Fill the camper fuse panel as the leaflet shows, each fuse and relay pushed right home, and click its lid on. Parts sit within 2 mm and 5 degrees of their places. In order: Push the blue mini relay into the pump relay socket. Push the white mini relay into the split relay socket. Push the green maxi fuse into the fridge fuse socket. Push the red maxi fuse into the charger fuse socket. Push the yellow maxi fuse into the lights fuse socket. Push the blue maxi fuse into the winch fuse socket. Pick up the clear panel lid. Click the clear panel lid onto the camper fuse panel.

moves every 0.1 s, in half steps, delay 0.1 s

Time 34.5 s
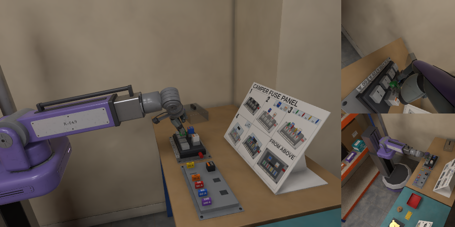C521 R506598470536593508478501598005t515538621i523559622m506557623r492528565l483531556e473553438

R487510591502496498500
R490512573502496500500
R493514554t500510496r500501498
R497512532
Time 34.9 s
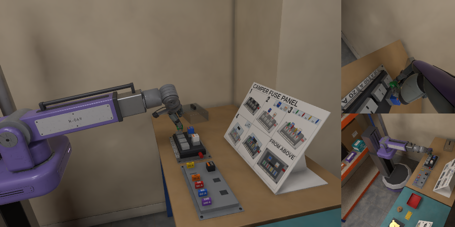C521 R504601489536593509475500597005t515538621i523559622m506557623r492528565l483531556e472554453

hold
hold
hold
hold
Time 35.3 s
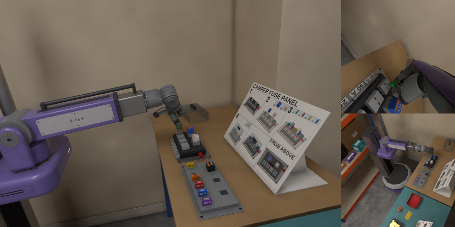C521 R504602494536593510474500597005t515538621i523559622m506557623r492529564l483531556e472556457

hold
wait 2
R497502495500498500500
R493506495500496500500
R492506497502496500500
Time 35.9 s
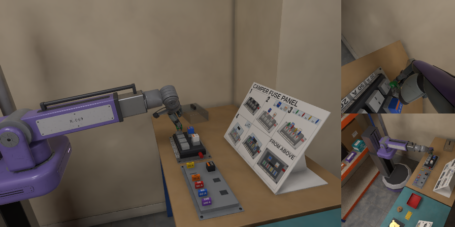C521 R503603493536593510473500596005t515538621i523559622m506557623r492529564l483531556e472556456

R496504497
R500506498
R500508498
R498508500
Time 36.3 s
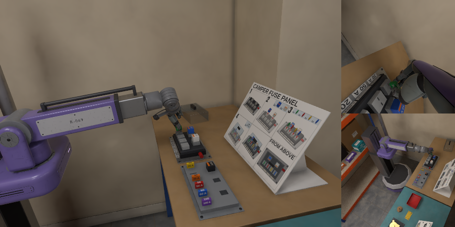C521 R503605493536593511472499596005t515538621i523559622m506557623r492529564l483531556e472558456

R498506500
hold
hold
R500502498
hold
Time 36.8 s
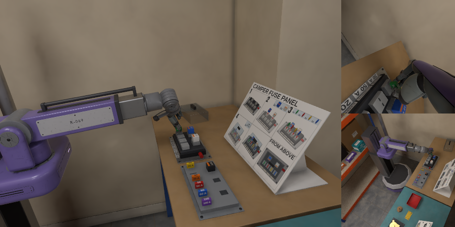C521 R503606494536593511472499596005t515538621i523559622m506556623r492529564l483531556e471559456

hold
R498504498t501518492i499493498m500489495l501500502
R498508498t502527486i498487496m499484492
R500512498l501500501
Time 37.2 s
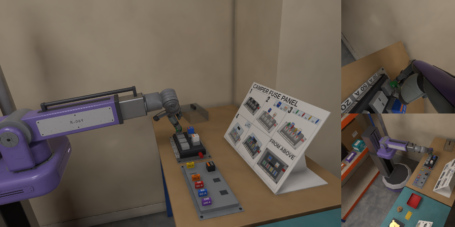C521 R503606494536593511472499596004t515538621i523559622m506556623r492529564l483531556e471559456

R500514498t503528486i498486496m497483492
R500516498
R500520498i499488496
R501522496
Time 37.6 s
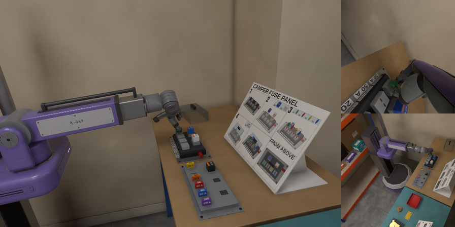C521 R502607494536593512472499596003t515538621i522557622m509555623r492529565l483531557e471560456

R501520496
Rt505530484
hold
hold
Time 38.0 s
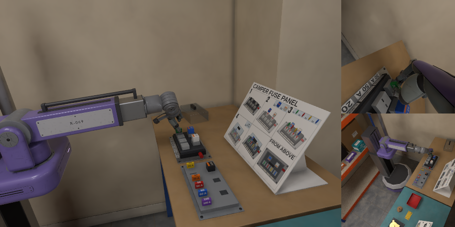C521 R503608494536593512472498596003t514538621i523557622m509556623r492529565l483531557e471561456

R501510496t503516493i499494498m497491496r500500499
R501504496t500499500i500499500m500499500r500500501l500500499
R501500496i500501500m500501500r499500500l499500500
R501498496r500500499l500500501
R501496496t500500499i500501500m500500499r500500499l500500501
Rt500499500m500500499l501500500
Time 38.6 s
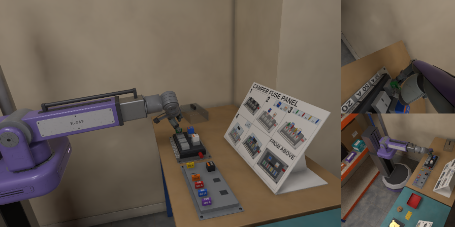C521 R503608494536593511472499596007t514536621i523559622m510558624r492529565l482531556e471561456

Rt500495500i500504501m501504499r500500501l501500501
R498498498t500494501i500506501m499507499r500500505l500500506
Rt501496500m497507499r500499506l500500509
Rt501499501i500501500m498503500r499502508l499500509
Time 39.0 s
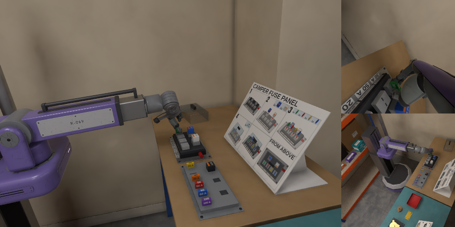C521 R503608493536593511472499596015t514533621i524563623m510562623r492529567l483531558e472561456

R498492498m498500501l499501505
R498478498r500502505l500502504
R499462494m499499500r500501503l500501502
R502452488l500501502
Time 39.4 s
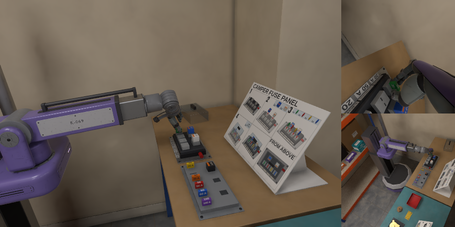C521 R503606493536593511472499596018t515531622i524564623m507565623r491531575l482532567e471559456

R504446464r500500501l500500503
R507448434500502500500r500500501
R511456409500504500500
R513472395498504500500
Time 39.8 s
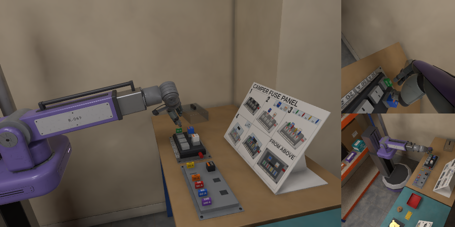C521 R504595484536593511473499596018t515532622i524564623m507564623r491531578l482532570e472549446

R514488389498504500500
R514498387500506500500
R514504387500506500500
R514510389498506500500
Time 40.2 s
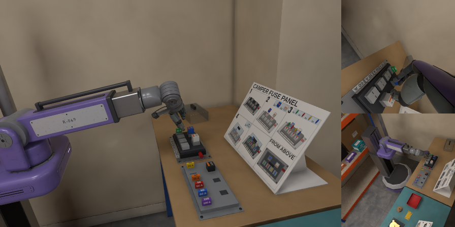C521 R506592464536593510476499597018t515532622i524564623m507564623r491531578l482532570e473548432

R514514389498506500500
R514516389498506500500
R514520389498506500500
R514522391498506500500
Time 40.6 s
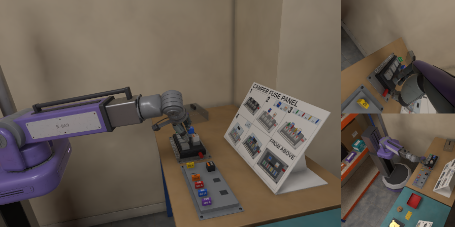C521 R509595441537592509480499598018t515532622i524564623m507564623r491531578l482532570e475550414

R514524391498506500500
R514526391498504500500
R513528399498504500500
R511528409498504500500
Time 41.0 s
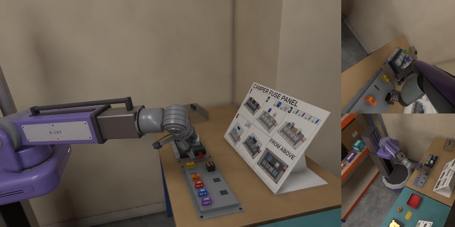C521 R512600419538592507483499599018t515532622i524564623m507564623r491531578l482532570e477554396

R508526428498504500500
R506522448
R503516468
hold
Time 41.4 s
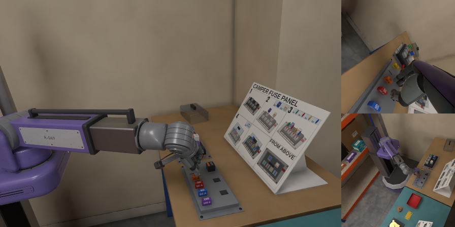C521 R514606403538592506485500599018t515532622i524564623m507564623r491531578l482532570e479559381

R498502498
hold
hold
hold
hold
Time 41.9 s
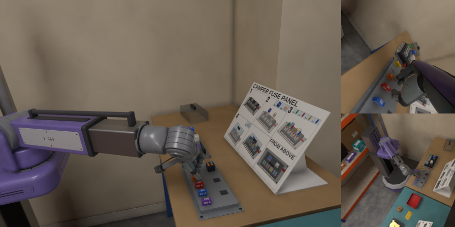C521 R514607402538592505485500599018t515532622i524564623m507564623r491531578l482532570e479559381

R500498502
hold
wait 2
R502518500
R504536501
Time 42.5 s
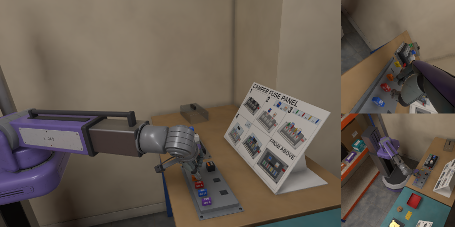C521 R514606402538592505485500599018t515532622i524564623m507564623r491531578l482532570e479559382

R504542501
R502534500t500502500i500498500m500499500
R500526502t500506499i500495499m500496500
R498516502t500505500m500496500
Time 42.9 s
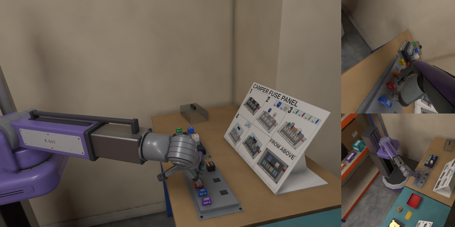C521 R515614402538592506485500599017t515532622i524564623m507564623r491531578l482532570e480566382

R498508500t500504500i500496499m500495500
Rt500504500i500499500m500495500
Rt500504500m500495500
Rt500499500m500501500
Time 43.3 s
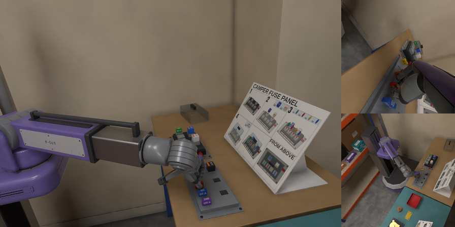C521 R515617402538592505485500599007t515537622i524559622m507559623r491531578l482532570e480568382

Ri500497499
Ri500496499m500501499
hold
Rt501505498i500504501m500498499
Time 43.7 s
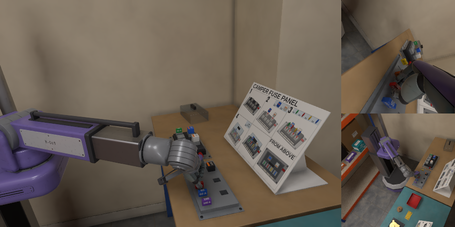C521 R515617402538592505485500599008t515535622i524557622m507560623r491531578l482532570e480568382

Rt501510497i499503501m499496499r500500497l501500499
Rt502514495i499499500m499493498r500499496l501499496
Ri499494498m499493497r500499496l502499496
Rt501511496i499492498m500492497r500499496l502499496
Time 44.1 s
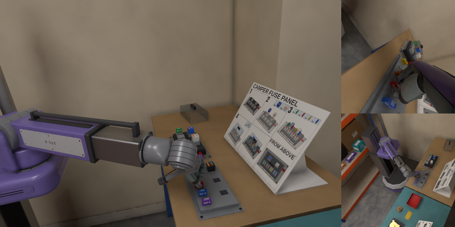C521 R515617402538592505485500599006t515539621i523560622m506559623r491531577l482532568e480568382

Rr500499496l501500496
R498496500r500499496l501499496
R498490500i499494498r500499496l501499496
R500482500t500512495r500499496l501500496
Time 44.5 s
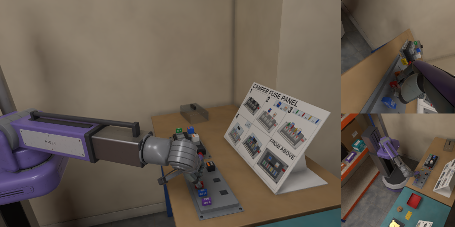C521 R515616402538592505485500599005t515539622i523559622m507558623r492530572l483531563e480568382

R500474500
R499464508r500499496l500500498
R495454519
R493448543t500511496r500500496l500500498
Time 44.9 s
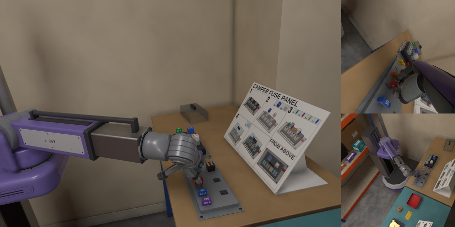C521 R515611403538592505486500599005t515539622i523559622m507558623r492529568l484531559e480563382

R490450571502498500500
R487460593
R485472603500496500500i499495499r500500497
R485480605
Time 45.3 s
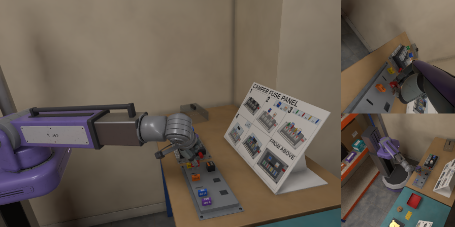C521 R513602416538592506485500599005t515539622i523559622m507558623r492528565l483531556e478556393

R485486607500496500500
R485490607502496498500
R485492607502494498500
R485496605
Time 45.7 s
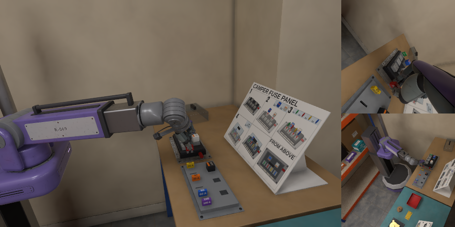C521 R511599438538592506482501598005t515538622i523558622m507558623r492528564l483531556e475553412

R485500607500496500500
R484502609502496500500
R485504607502496500500
R486508599502496498500
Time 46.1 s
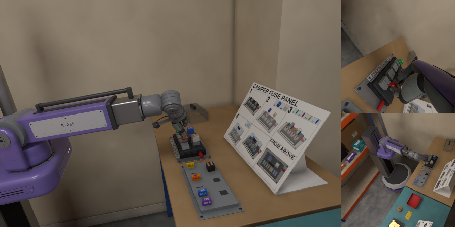C521 R508599460537592507479501598005t515538622i523558622m507558623r492528564l483531556e473553430

R487510589500496498500
R490512571
R492514551502498500500
R495512530
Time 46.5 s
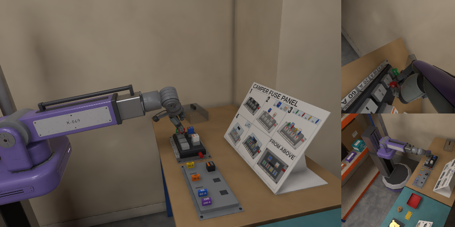C521 R506601479538592507477502597005t515538622i523558622m507558623r492528564l483531556e472555445

R498504512
hold
R498498498
hold
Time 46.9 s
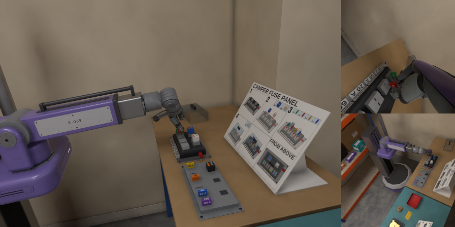C521 R505603484537592508477501597005t515538622i523558622m507558623r492528564l483531556e471556449

hold
hold
hold
R499498496
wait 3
